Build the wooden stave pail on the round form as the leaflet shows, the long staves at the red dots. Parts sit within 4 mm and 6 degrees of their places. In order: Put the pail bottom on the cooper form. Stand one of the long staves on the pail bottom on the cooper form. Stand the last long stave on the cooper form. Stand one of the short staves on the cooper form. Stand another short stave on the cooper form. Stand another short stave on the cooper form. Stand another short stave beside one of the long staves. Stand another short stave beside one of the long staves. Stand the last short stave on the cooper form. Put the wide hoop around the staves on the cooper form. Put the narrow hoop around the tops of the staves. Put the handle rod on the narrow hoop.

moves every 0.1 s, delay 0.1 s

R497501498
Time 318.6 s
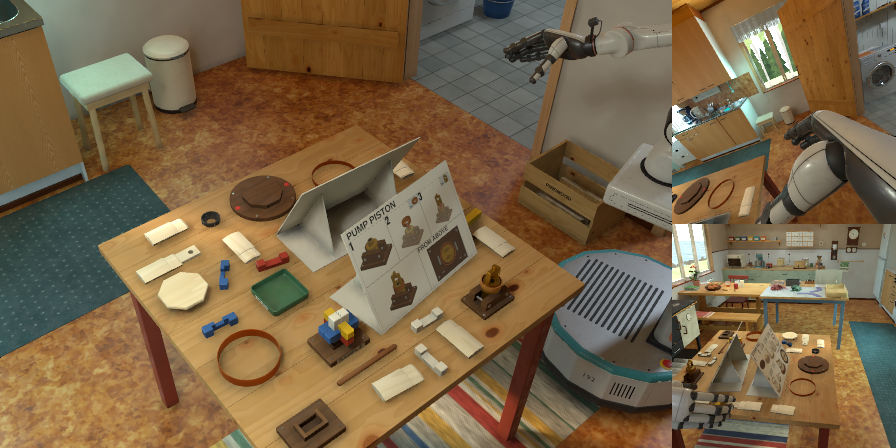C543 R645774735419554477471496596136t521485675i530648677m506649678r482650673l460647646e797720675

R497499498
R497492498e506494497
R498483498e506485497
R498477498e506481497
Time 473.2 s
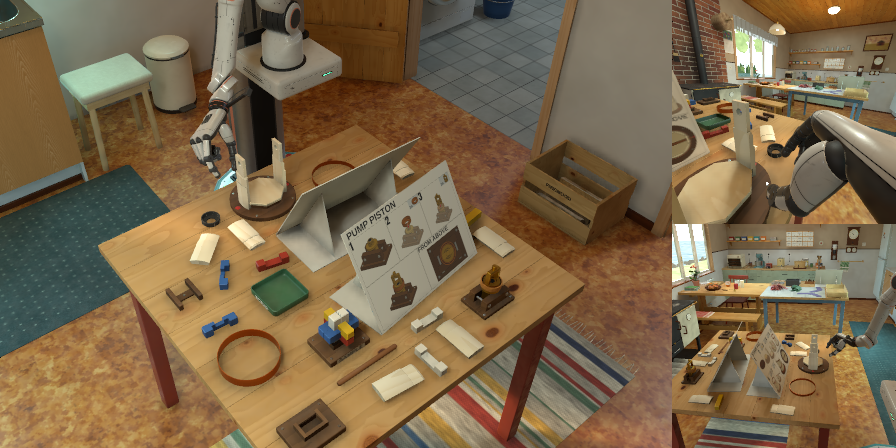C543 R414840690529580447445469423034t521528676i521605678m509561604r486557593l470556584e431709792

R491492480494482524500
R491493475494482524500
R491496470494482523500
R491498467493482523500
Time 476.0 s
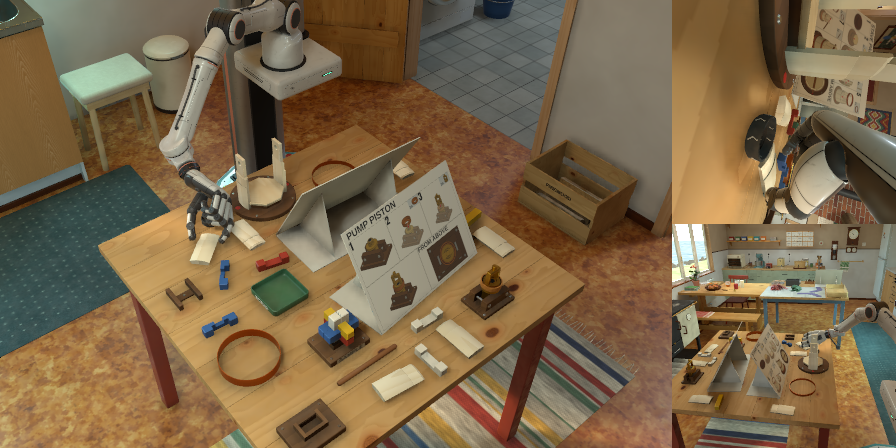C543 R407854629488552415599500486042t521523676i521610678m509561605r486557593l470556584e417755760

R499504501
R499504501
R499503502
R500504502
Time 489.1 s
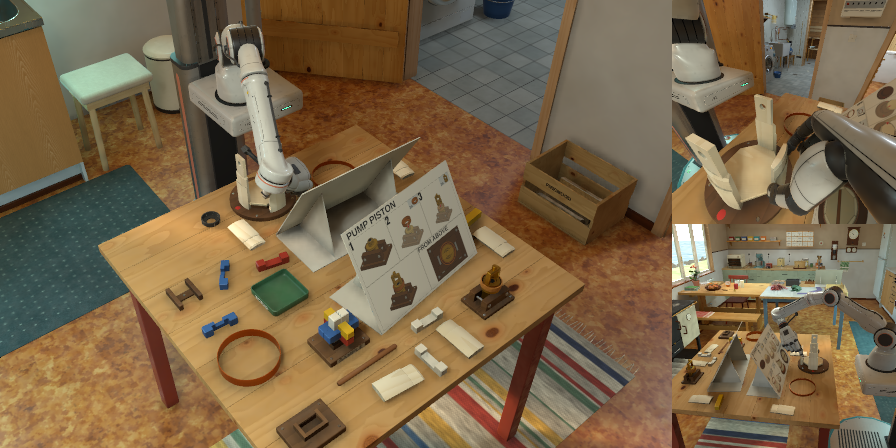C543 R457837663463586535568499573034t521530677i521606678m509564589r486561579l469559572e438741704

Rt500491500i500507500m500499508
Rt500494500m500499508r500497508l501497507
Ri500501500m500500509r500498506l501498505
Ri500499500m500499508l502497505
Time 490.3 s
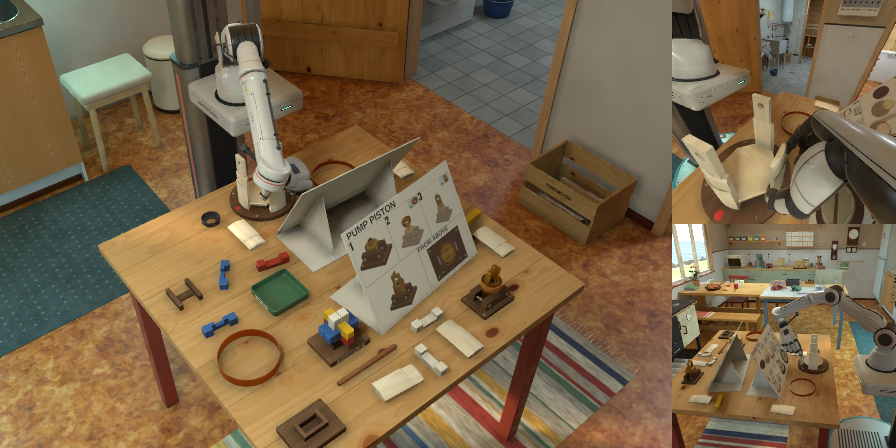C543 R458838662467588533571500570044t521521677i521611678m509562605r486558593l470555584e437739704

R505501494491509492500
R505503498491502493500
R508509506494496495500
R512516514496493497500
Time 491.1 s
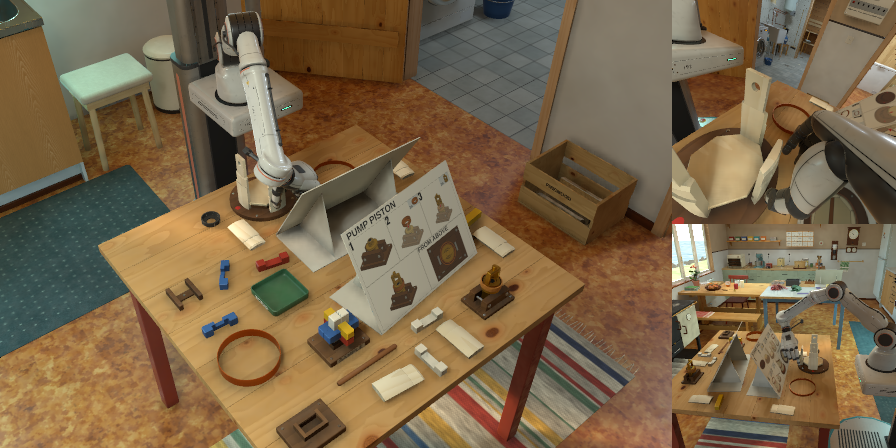C543 R466849666479596520569500572044t521521677i521611678m509562605r486557594l470555584e437733709

R503509506
hold
hold
hold
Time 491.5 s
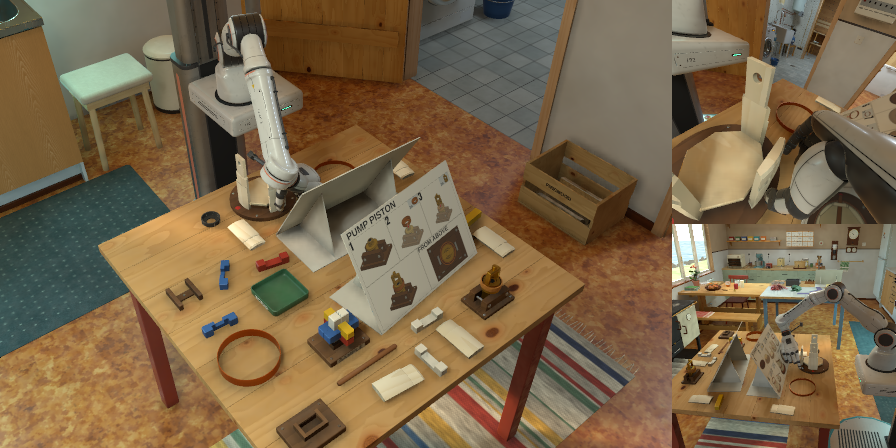C543 R467852667477596519566501575044t521521677i521611678m509562605r486557594l470555584e440734709

hold
R499499502
R498499504
R497499505
R496499505500500499500
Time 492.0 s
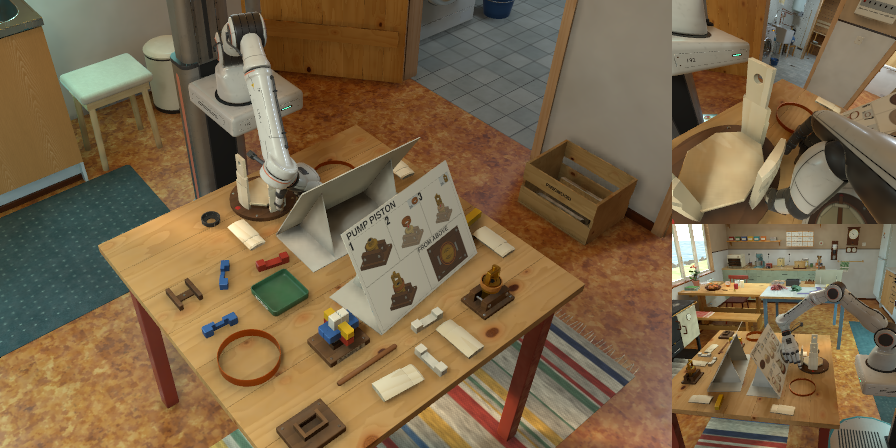C543 R467852668478596519566501575044t521521677i521611678m509562605r486557594l470555584e439733709

R496500504
R497499504
R497499504501500500500
R497499504
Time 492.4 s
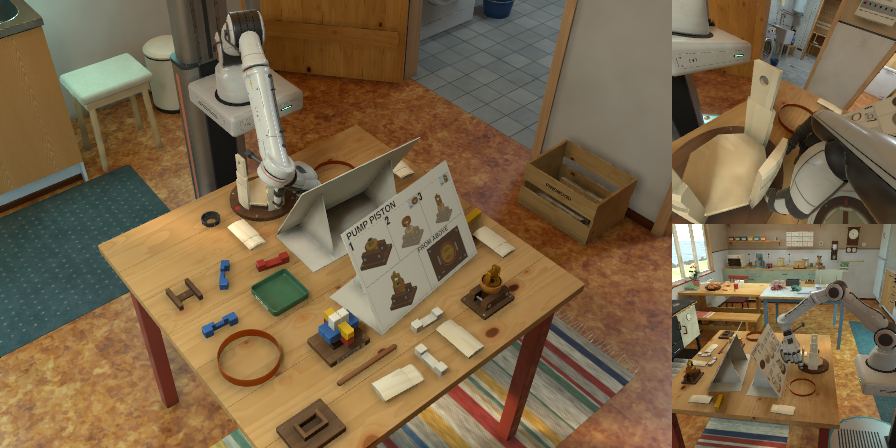C543 R466852670479596519566500575044t521521677i521611678m509562605r486557594l470555584e439732710

Rt501500500
hold
R500499500
R502499498t502500500
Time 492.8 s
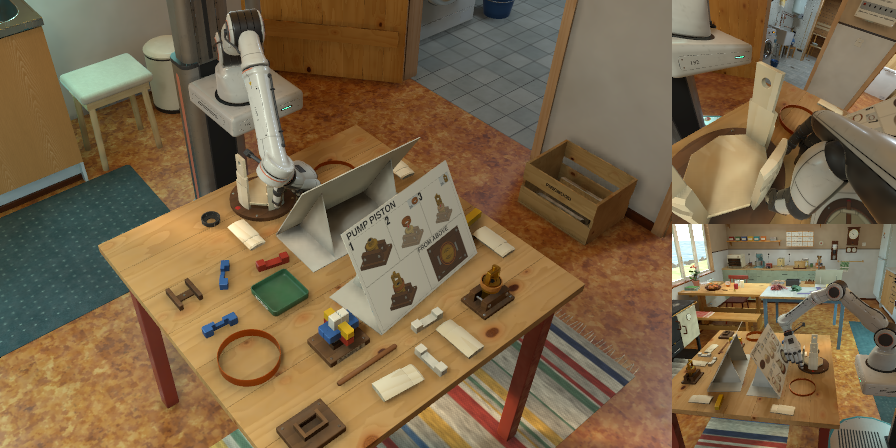C543 R465852670479596519566500575044t520521676i521611678m509562605r486557594l470555584e438732710

R503499497t502500500
R503500496
R503500496
R503498498t499500500
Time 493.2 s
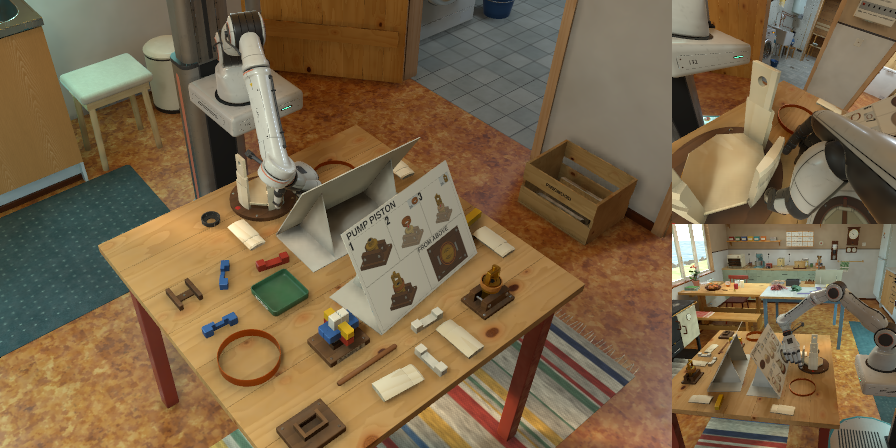C543 R466852669478596520566500575044t522521677i521611678m509562605r486557594l470555584e439733709

R502495499
R501493499
R500494499
R500494500
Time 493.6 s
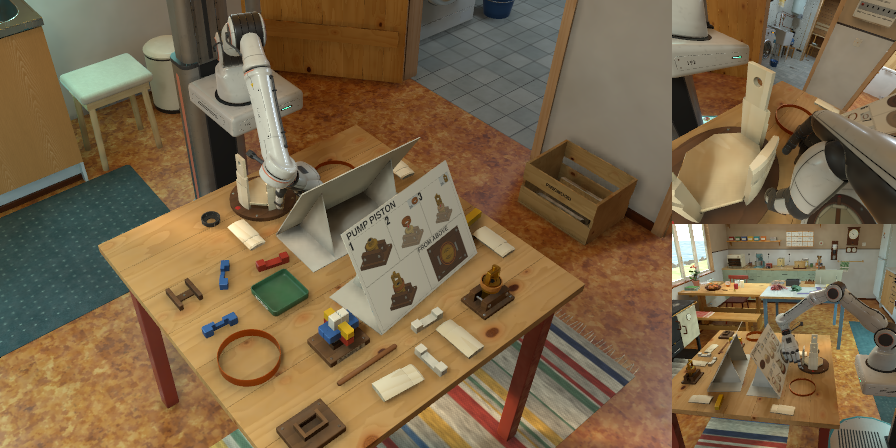C543 R467851668479596520566500575044t521521676i521611678m509562605r486557594l470555584e439733709

R501494500
R501494500
R500494500
R500493500
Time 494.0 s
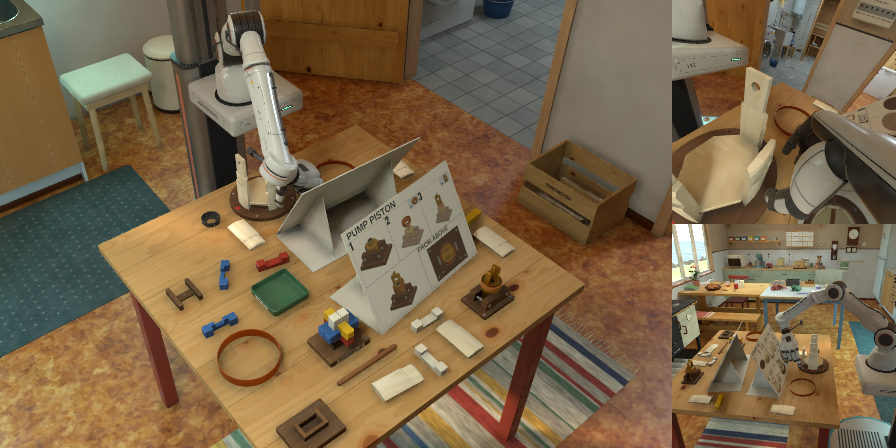C543 R468848667479596519566500575044t521521676i521611678m509562605r486557594l470555584e439732709

R500493500
R500494501
R500494501
R501494500
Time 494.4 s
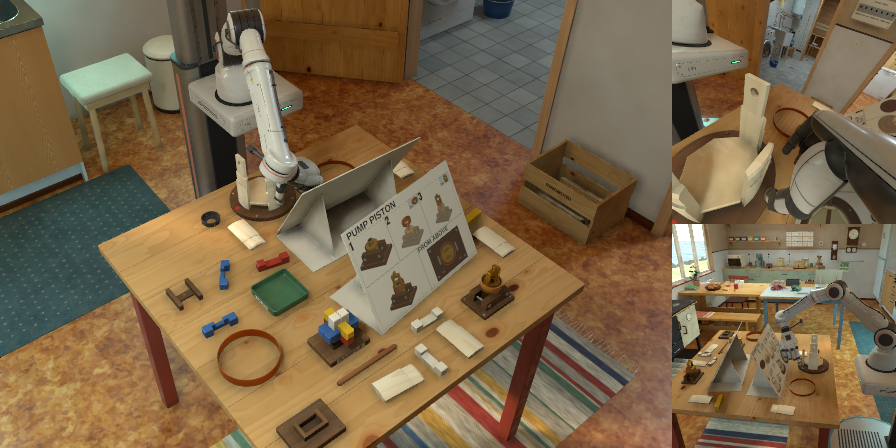C543 R468846667479596519566500575044t521521676i521611678m509562605r486557594l470555584e439731710

R501494500
R500494501
hold
hold
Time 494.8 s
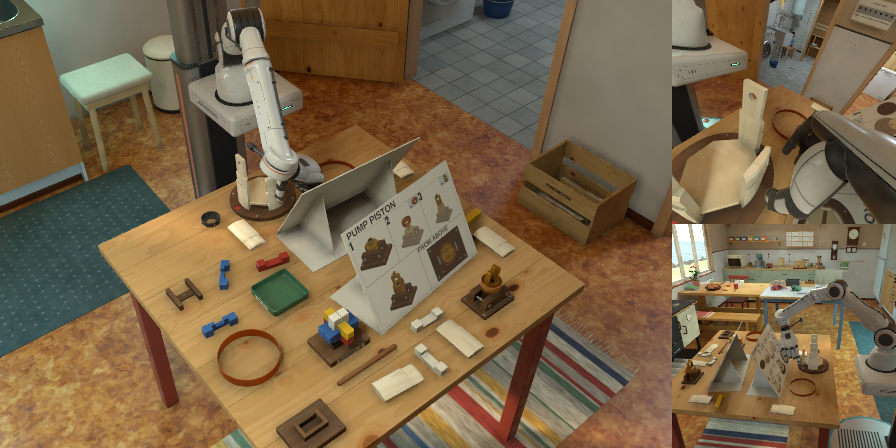C543 R468843667479596519566500575044t521521676i521611678m509562605r486557594l470555584e439730711

hold
hold
R500492499498498499500
R501483496495496497500
R502469492493495496500
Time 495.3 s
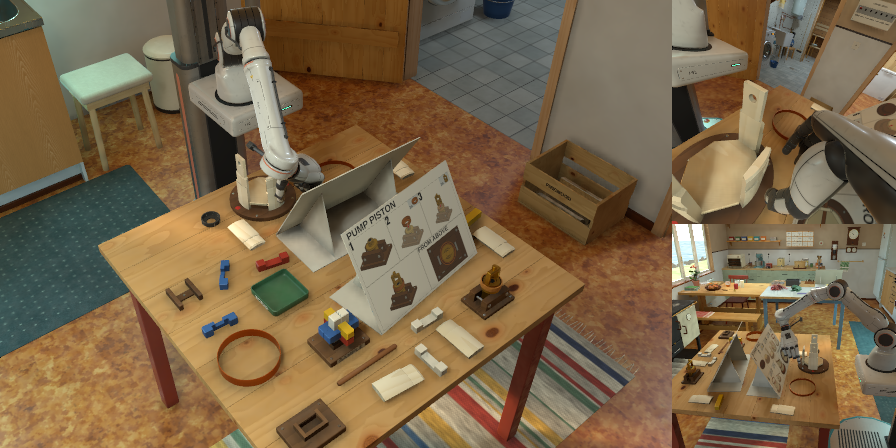C543 R468842667479596518565500576044t521521676i521611678m509562605r486557594l470555584e439730711

R502459488491496496500
R503453486490499496500
R503456487491503498500
R503468490494505500500
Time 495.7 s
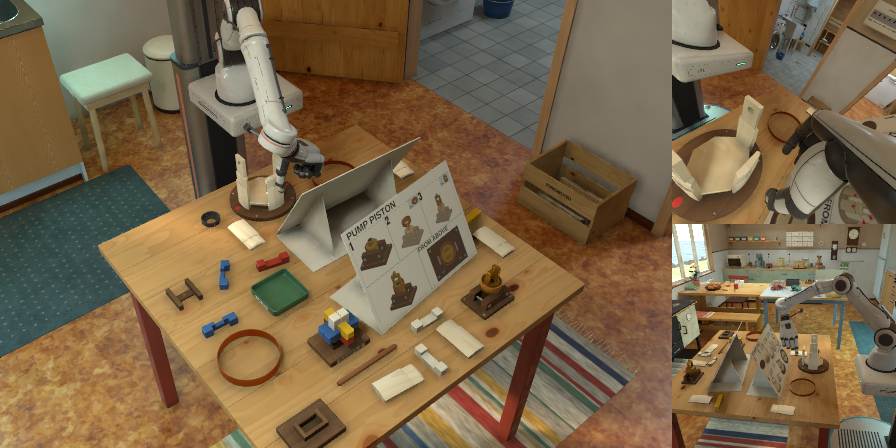C543 R469829662483598506561506579044t521521676i521611678m509562605r486557594l470555584e437720719

R503480493497505500500
R501491497499503500500
hold
hold
